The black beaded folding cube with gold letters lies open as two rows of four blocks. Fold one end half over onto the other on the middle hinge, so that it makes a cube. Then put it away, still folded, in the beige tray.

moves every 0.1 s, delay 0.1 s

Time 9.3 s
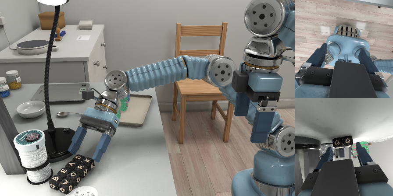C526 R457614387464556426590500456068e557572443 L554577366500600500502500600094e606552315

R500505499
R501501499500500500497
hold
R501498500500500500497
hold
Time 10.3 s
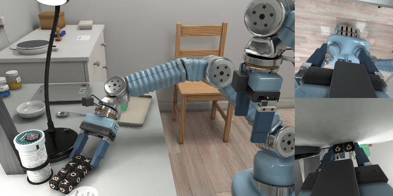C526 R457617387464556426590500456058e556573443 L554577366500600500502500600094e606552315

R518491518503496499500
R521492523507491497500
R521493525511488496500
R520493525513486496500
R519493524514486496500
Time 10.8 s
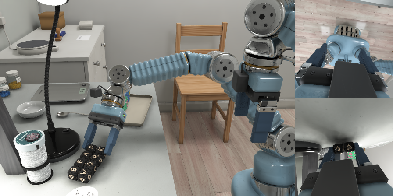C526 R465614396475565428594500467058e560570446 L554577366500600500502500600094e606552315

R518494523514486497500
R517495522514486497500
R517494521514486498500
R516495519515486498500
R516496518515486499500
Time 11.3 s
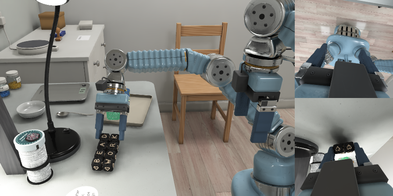C526 R474612407494581442600500490058e557572444 L554577366500600500502500600094e606552315

R515496516515487500500
R514496515515487501500
R512496514516487501500
R510496514516488502500
R509495514516488503500
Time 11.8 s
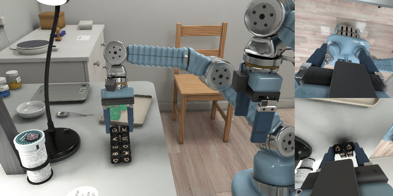C526 R480611414504593464599500512058e556573440 L555577366500600500502500600094e606552315

R508495514516489503500
R505496512516489504500
R503497510517490505500
R501497507517491506500
R500498505517492506500
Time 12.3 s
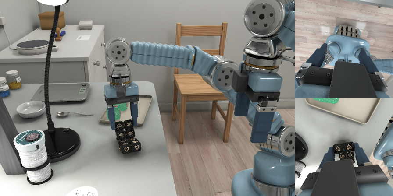C526 R483609420502600492595500530058e558572435 L554577366500600500502500600094e606552315

R499498503517493506500
R500499501517494507500
R500499499518496508500
R501500498518497508500
R501501497518498508500e516492478
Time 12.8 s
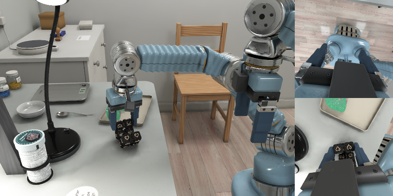C526 R482610421491597521592500540058e563568428 L555577366500600500502500600094e606552315

R502501497517499508500
R503500497514500507500
R502500498510500505516
hold
R501499500
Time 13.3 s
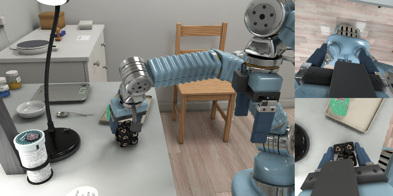C526 R482611419481588543591500541069e570564419 L555577366500600500502500600094e606552315

hold
R501500500
R501506500
R501513501
R501515501
R501514501
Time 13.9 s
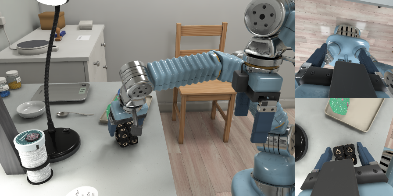C526 R483613420481588543591500541074e570564419 L555577366500600500502500600094e606552315

R501509500
hold
hold
hold
R500498501500500500497
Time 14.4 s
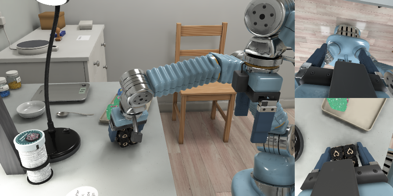C526 R483618420481588543591500541074e570564419 L555577366500600500502500600094e606552315

hold
R501499501500500500497
hold
R501498500500500500497
hold
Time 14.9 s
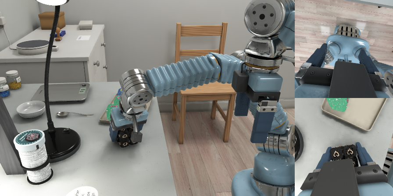C526 R483618420481588543591500541065e570564419 L555577366500600500502500600094e606552315

R501498500500500500497
hold
R501499501500500500497
hold
R501496501
R501492501500499500500
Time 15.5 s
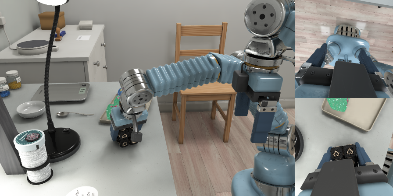C526 R483617420481588543591500541062e570564419 L555577366500600500502500600094e606552315

R500486503500496501500
R500481505500491501500
R500481506500490500500
R501484506500492500500
R501490505500495500500
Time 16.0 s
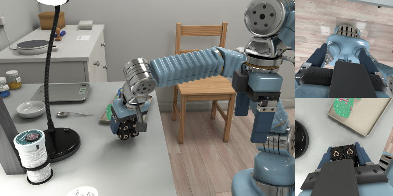C526 R482611422477588541586500550062e572562422 L555577366500600500502500600094e606552315

hold
hold
hold
R501495505500497500500
R501491511500493500500
R501486521500488500500
